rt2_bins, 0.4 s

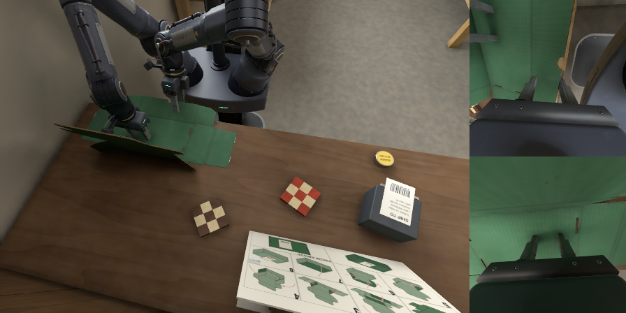R 414 -186 855, 0 0 -100, -3 -100 0, 40. L 268 -85 871, 33 -1 -94, -94 2 -33, 45. Base. Camera 776 260 1548, -44 -12 -89, -20 98 -4

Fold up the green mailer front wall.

0 128 128 128 128 128 128 162 159 129 161 103 133 118 153 128 128 128
